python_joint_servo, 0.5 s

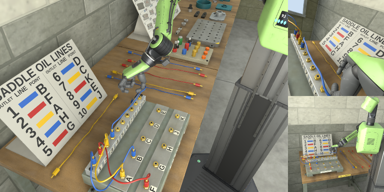R joints -43 68 126 -53 101, 351 -384 129, 18 10 -98, 81 -59 9, 14, tips 17 27 106, 17 68 108, 6 43 75, -10 40 66. Torso joints 868. Base. Camera 822 109 706, -56 -51 -65, -69 73 3
arm.servo_j([-0.748, 1.192, 2.190, -0.920, 1.757])
arm.gripper.move(0.014)
arm.move_thumb(0.017, 0.027, 0.106)
arm.move_index(0.017, 0.068, 0.108)
arm.move_middle(0.006, 0.043, 0.075)
arm.move_ring(-0.010, 0.040, 0.066)
torso.move(0.868)
base.move(0.000, 0.000, 0.000)

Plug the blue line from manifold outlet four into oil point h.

arm.servo_j([-0.810, 1.103, 2.067, -1.186, 1.870])
arm.move_thumb(0.017, 0.026, 0.106)
arm.move_middle(0.006, 0.043, 0.074)
